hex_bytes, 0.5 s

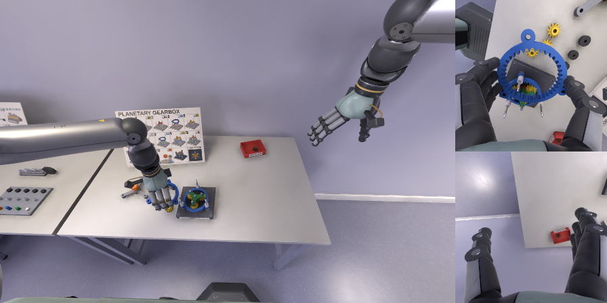R 337 347 385, 0 100 0, -100 0 2, 126, tips 0 -75 145, 23 74 147, 0 74 147, -23 74 147. L -253 605 339, 0 100 -1, -33 1 94, 103, tips 0 62 145, 23 -54 147, 0 -59 147, -23 -54 146. Base. Camera 743, 0 73 68, 100 0 0

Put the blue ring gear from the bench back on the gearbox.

7FD7EB8068008008000008008008008008008008008008008008008002EF74B7FD8008008004C4800800800800800800800800800800800800800800800
